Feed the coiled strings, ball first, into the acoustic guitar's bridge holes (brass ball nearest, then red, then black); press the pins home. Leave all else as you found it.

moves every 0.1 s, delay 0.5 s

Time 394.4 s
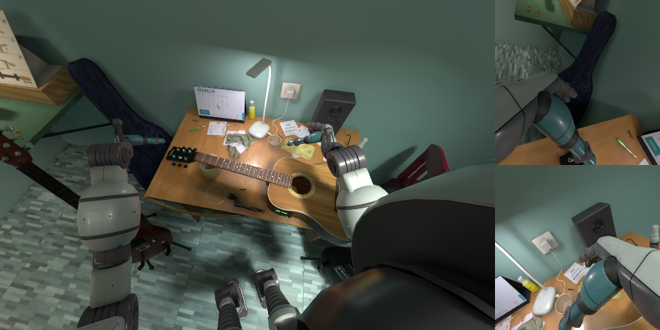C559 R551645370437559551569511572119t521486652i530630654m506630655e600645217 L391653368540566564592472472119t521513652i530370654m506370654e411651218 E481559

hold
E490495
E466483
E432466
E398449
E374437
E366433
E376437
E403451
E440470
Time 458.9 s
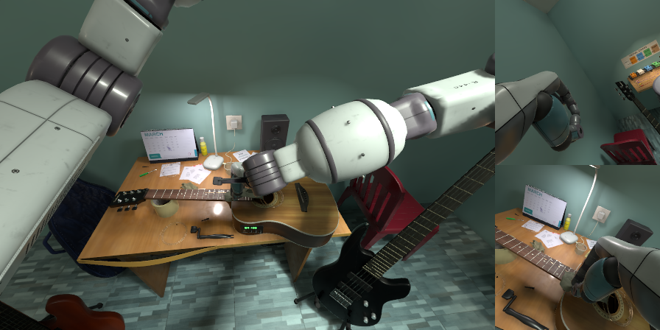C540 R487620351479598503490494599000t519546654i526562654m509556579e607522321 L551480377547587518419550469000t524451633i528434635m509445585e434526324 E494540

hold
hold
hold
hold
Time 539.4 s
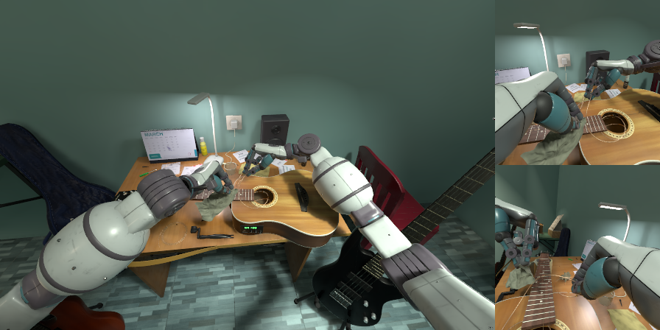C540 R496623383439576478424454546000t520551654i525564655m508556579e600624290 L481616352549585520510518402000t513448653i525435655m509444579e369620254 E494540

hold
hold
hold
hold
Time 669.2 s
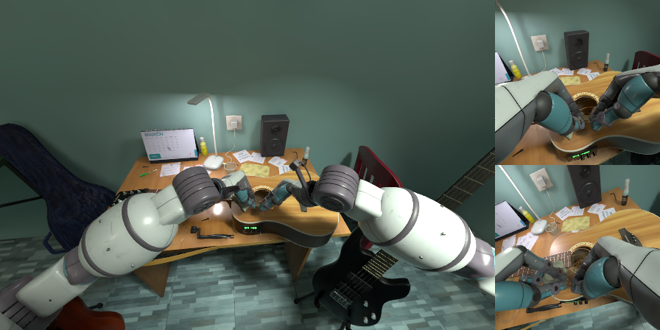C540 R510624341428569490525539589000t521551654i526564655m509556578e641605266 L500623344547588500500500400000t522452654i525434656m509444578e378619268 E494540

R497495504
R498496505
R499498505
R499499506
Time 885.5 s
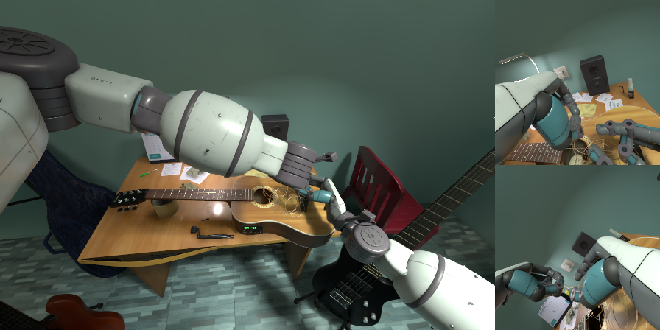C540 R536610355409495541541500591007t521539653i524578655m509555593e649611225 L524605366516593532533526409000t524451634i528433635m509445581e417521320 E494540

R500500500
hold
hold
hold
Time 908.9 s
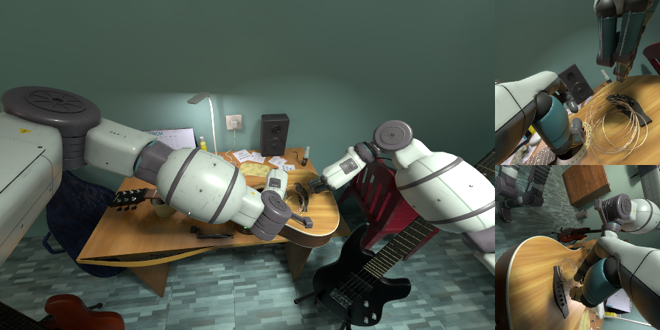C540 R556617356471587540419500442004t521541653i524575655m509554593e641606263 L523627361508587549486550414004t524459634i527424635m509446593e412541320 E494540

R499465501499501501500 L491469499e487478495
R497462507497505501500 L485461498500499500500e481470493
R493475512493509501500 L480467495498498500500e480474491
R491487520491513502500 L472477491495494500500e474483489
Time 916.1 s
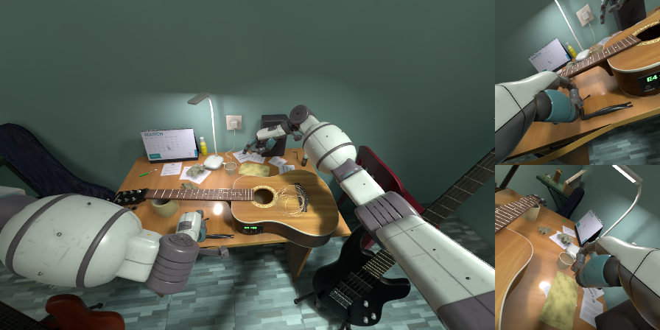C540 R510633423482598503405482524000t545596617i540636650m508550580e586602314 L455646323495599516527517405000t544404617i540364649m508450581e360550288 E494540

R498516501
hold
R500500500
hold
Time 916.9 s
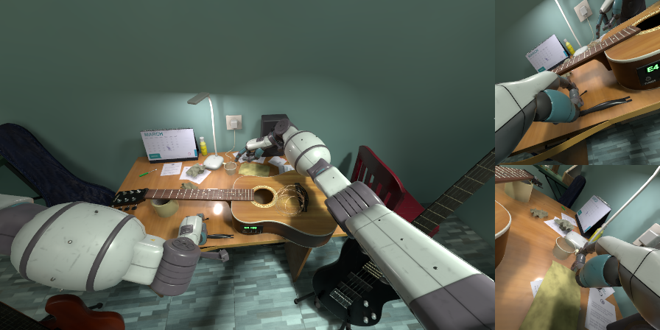C540 R501651432483598504405483524000t545596617i540636650m508550580e567600320 L455652324495599516527517405000t544404617i540364649m508450581e360555287 E494540

R500523501 L499522505
R499516501 L499516504
R498511500 L500512503e499514496
R499509500 L500509501e497516493
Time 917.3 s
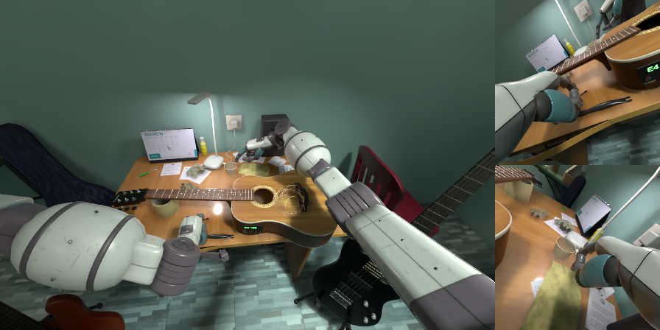C540 R501651432483598504405483524000t545596617i540636650m508550580e568600320 L455652324495599516527517405000t544404617i540364649m508450581e360555287 E494540

L499506500
hold
R500501500
hold
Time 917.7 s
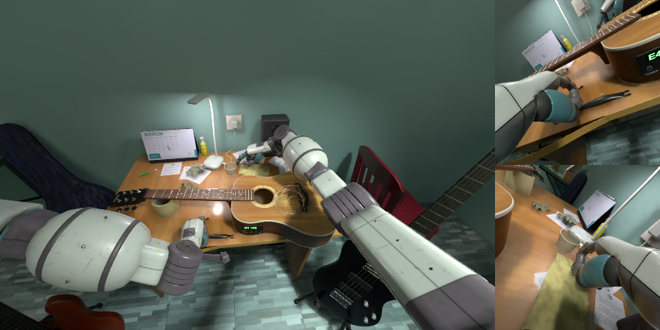C540 R500659432483598504405482524000t545596617i540636650m508550580e565601320 L454659326495599516527517405000t544404617i540364649m508450581e361560287 E494540

L500501500
hold
hold
L500501500
Li500501501
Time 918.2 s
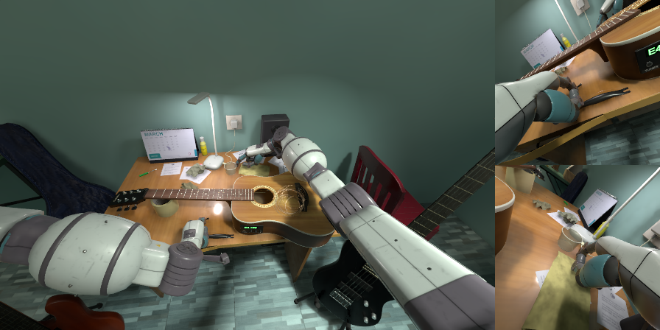C540 R500661432483598504405482524000t545596617i540636649m508550580e564601320 L454661326495599517527517405000t544404617i540364649m508450581e360563286 E494540

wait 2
R500502500 L500502500
R500503500 L500503500
Ri499499501
hold
Li501501500
hold
Ri500499500
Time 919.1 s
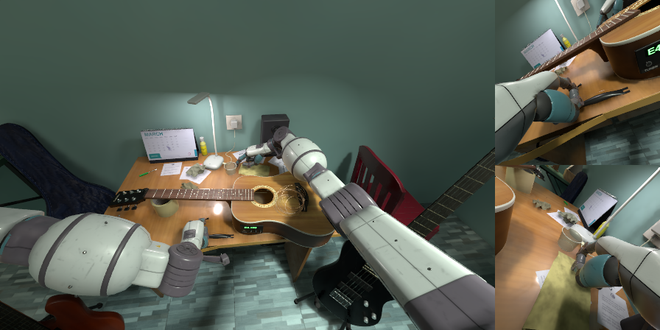C540 R500661432483598504405482524000t545596617i540636649m508550580e564601320 L454661326495598517527518405000t544404617i540363650m508450581e360564286 E494540

R500502502 L499502503i500502500
R501501505 L498501506i500503501
R502501507i500498500 L496501508
R504501507 L495501509
R504501506 L495501509
R504500507i499498501 L497501510
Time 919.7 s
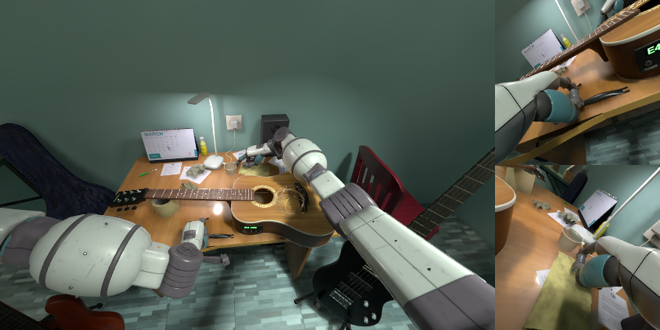C540 R500661432482598504405482524000t545596617i540637650m508550580e564601320 L454661326495598517527518405000t544404617i541363649m508450581e360564286 E494540

R503501507i499497501 L499501510i499501500
R503501508i499497502 L500502510e503496504
R501500508 L502502509i499500500
R500499507 L503502509
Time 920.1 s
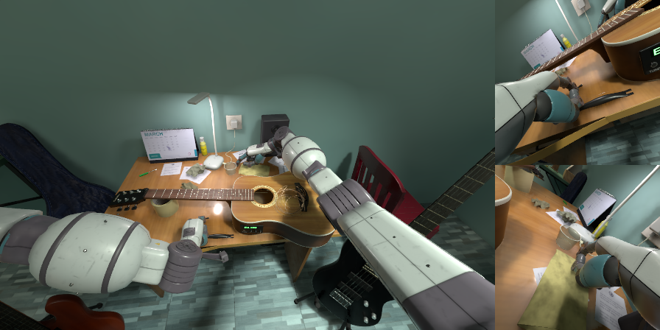C540 R501661434482598504405482524000t545596617i540637649m508550580e561598322 L453661329495598517527518405000t544404617i541364650m508450581e359563285 E494540

R500495504 L505502508i500501501
R502489500 L506501507i500501501
R505479496i500501500 L507500505
R508471492i500502499 L507498503
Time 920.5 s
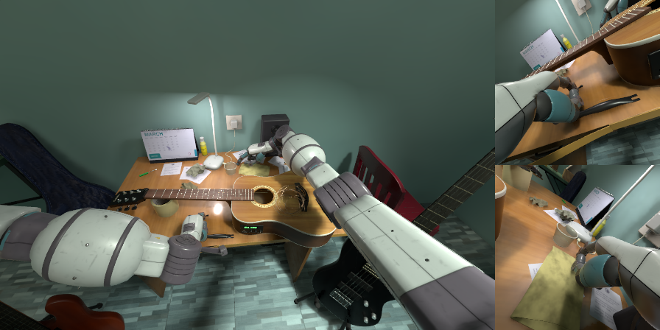C540 R503661436482598504405482524000t545596617i540636649m508550580e558594325 L452661332495598517527518405000t544404617i540365650m508450581e359562285 E494540

R509466489e533512490 L505491500i501501500e502493504
R509465488e531507492 L502482497e498488501
R507472490 L500472495e494483498
R504485495 L499465494i500499500e493481496
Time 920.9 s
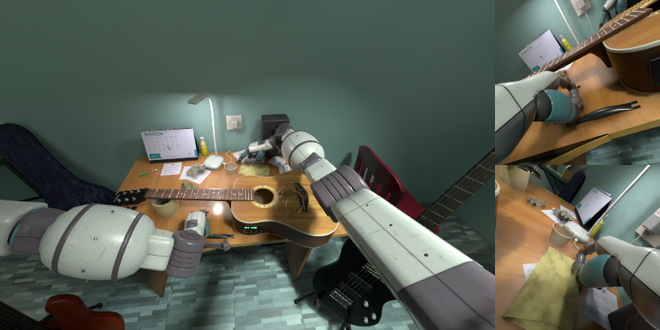C540 R503659438483598504405482524000t545596617i540634651m508550580e558591326 L454661335495598517527518405000t544404617i539364650m508450581e361562287 E494540

L500470494e494483497
R499500501 L500483497
hold
hold
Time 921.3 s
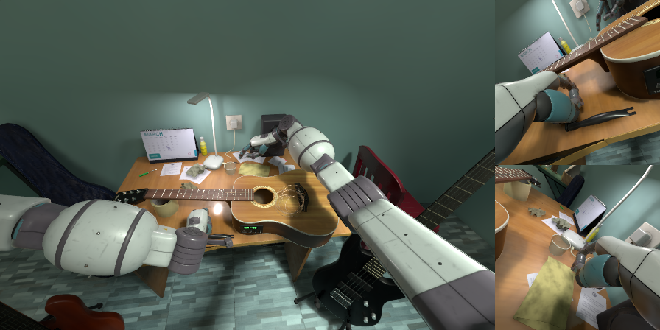C540 R506646434484599505405483524000t545596617i540636650m508550580e570596322 L456658335495598517527517405000t544404617i540365650m508450581e362560288 E494540

hold
hold
hold
hold
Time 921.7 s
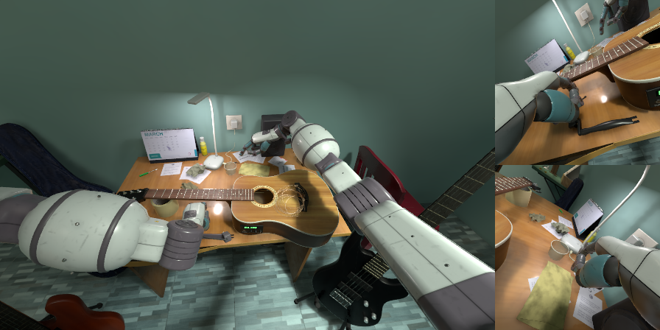C540 R507642433483598504405483524000t545596617i540636650m508550580e573597321 L456647334495598517527517405000t544404617i540364650m508450581e359554287 E494540

L500500500
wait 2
Rt499498503
Rt498481519i495499501m500501502
Rt491446537i489497503m501502506
Rt485414535i488495503m501502509
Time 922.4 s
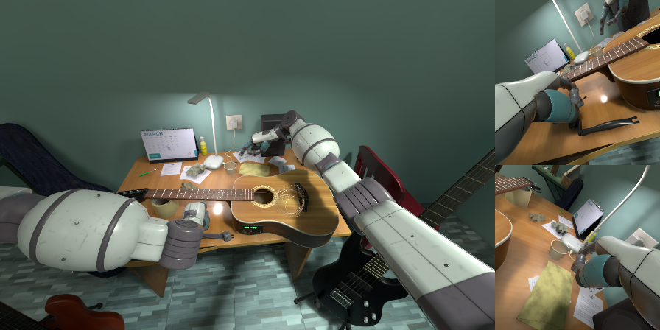C540 R507642433483598504405483524000t545596617i540636650m508550580e573597321 L456647333495599516527517405000t544404617i540364650m508450581e359554287 E494540

Rt483418519i487494502
Rt485440501m500502506
Rt490467494m500503505
hold
Rt498493498
hold
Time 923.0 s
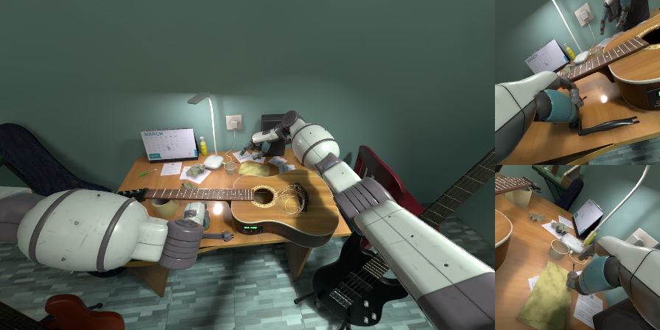C540 R507643433483598504405483524023t538550652i530634652m508551585e573597321 L456647333495599516527517405000t544404617i540364650m508450581e359554287 E494540

hold
hold
R494499503499508499500t500501500i500494501 L502500500500494496500
R487499505498515499500t500504501i500489502 L504500500500487491500
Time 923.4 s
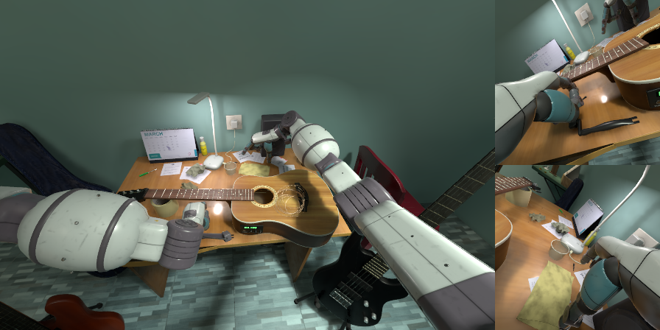C540 R507642433483598504405483524081t523490653i522629653m508554592e573597321 L456647333495599516527517405000t544404617i540364650m508450581e359554287 E494540

R483499506498519499500t500507501i500487501 L505500499500483488500
R483498507498520499500t500509501i500488501 L504500499501483488500e502514499
R483498507498520498500t499511500i499489500 L504501500501483489500e503512501
R482498507498519498500t499511500i499490500 L505501502500484489500
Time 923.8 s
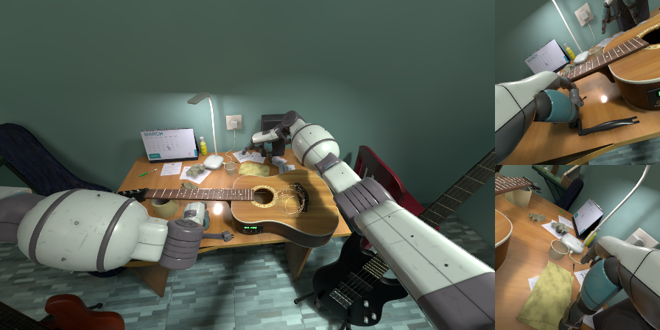C540 R507642433483598504405483524086t522486652i522629653m509555593e573597321 L456647333495599516527517405000t544404617i540364650m508450581e359554287 E494540

R482499507498519499500t500511500i500489495 L504502503500484488500
R483499507499520499500t500511500i501489489 L503502504500483488500
R483498507499520498500t500510499i502490485 L502502506500483489500e501514498
R483498507499520498500t501510492i503491485 L503502508501484489500e504511500
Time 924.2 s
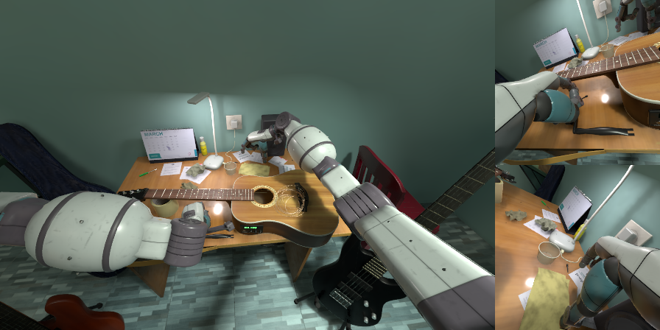C540 R502642435486599504413486547071t522493653i522615654m509555593e573600319 L458647333506598517548512413000t544404617i540364650m508450581e360560286 E494540

R483498508498519498500t502512484i502491491 L502503509501484489500e502512498
R484500507498519498500t503510482i502491496 L501503509500483488500e502512497
R486501506499519498500t501508487i501490499 L501504509500483488500e501512497
R488503505499518498500t501508494i501495500 L502503509500485489500
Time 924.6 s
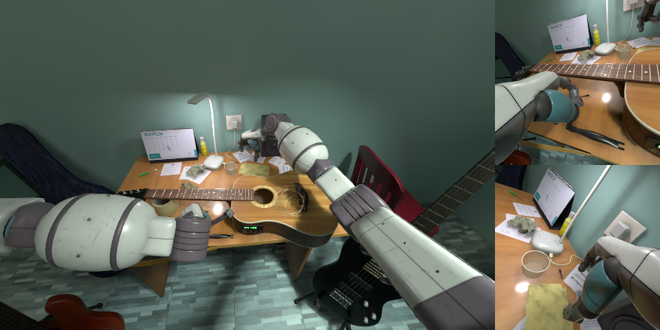C540 R495642438489599504428489569050t521506653i522600650m509555593e570602319 L460647334518596520568503427000t544404617i540364650m508450581e360566285 E494540

R491506504499512499500t500509498i501495500 L501502506500490493500
R493508503t500508499i500497500
R497512501t500506500i500497500
R499514500t500502500
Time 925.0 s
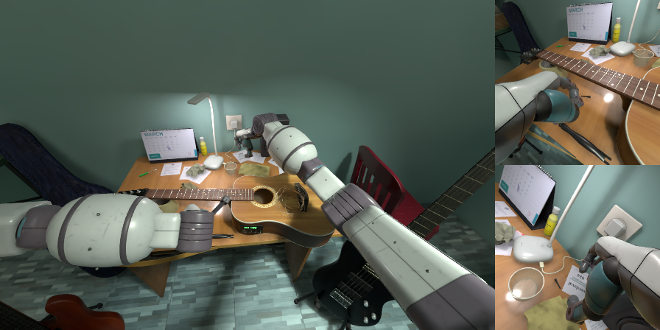C540 R488641441493600503449493586030t524521639i525588635m509555593e564601320 L461648338527593526583491444000t544404617i540364650m508450581e361571285 E494540

R500514500t500502500
R500513500t500502500
R500509500t500499500i500499500
Rt500502499i501496499m500500498
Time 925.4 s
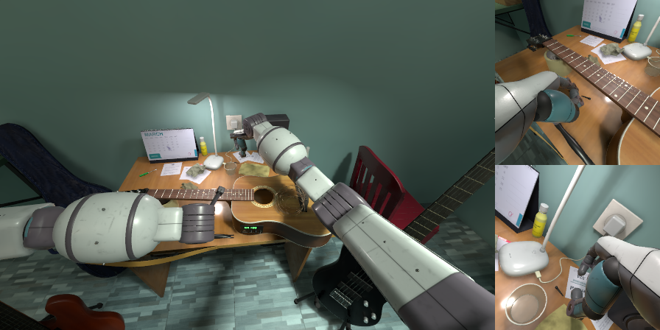C540 R484643443494600503465495593016t524531633i526581635m509555593e559601320 L462649341533589531589482457000t544404617i540364650m508450581e362574284 E494540

Rt500502500i500499500m500499500
Rt500503499i500498499m500500499
Rt500501500i500502500m500500501
Rt500501500
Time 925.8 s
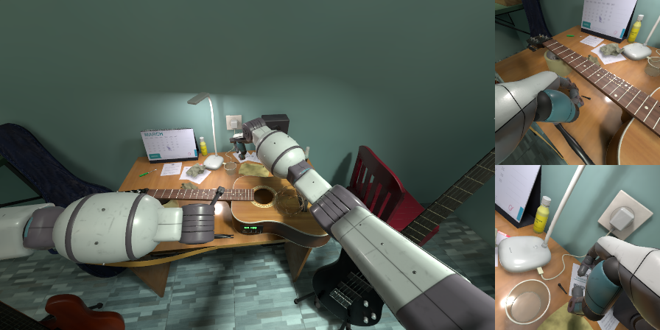C540 R484649443494600503465495593012t524535633i526580635m509555593e557603320 L462649341533589531589482457000t544404617i540364650m508450581e362574284 E494540

Ri500502501
hold
hold
R497508499 L503508507
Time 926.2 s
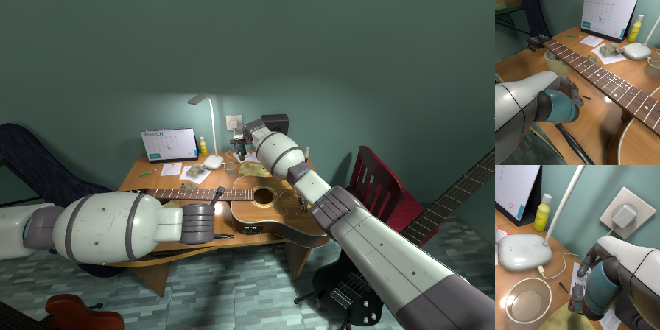C540 R484650443494600503464495593009t524537633i526578635m509554592e557603319 L462649341533589531588482457000t544404617i540364650m508450581e362574284 E494540

R495516498 L505515514
R493522497 L506517517
R494520498 L505513515e508504507
R495518497 L503511509e506503505
R497516497 L502509505e504503503
R498512499 L500506501
R499510500 L500504501
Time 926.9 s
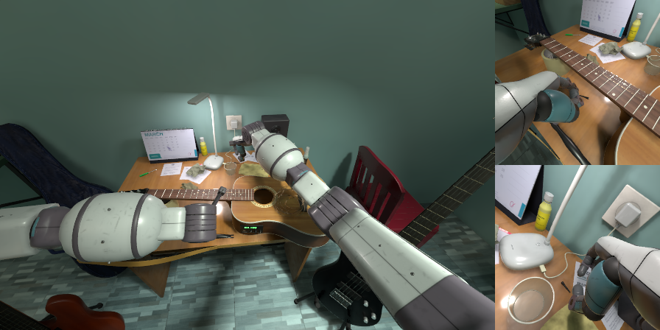C540 R483652443494600503464495593009t524537633i526579636m509554593e556604319 L463652343533589531588482457000t544404617i540364650m508450581e363576285 E494540

R500507501
Li499501500
Rt500499501
hold
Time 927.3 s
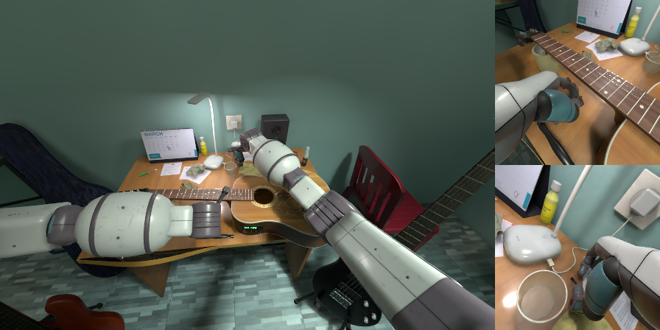C540 R481660441494600503464495593009t524537633i526579636m509554593e554606318 L464656348532589531589483457000t544404617i540363650m508450581e366577287 E494540

Rt500499502
R500505501i499500500 Li499502500
R500503501
R500502501 Li498502501
Rt500500502 Li498503501
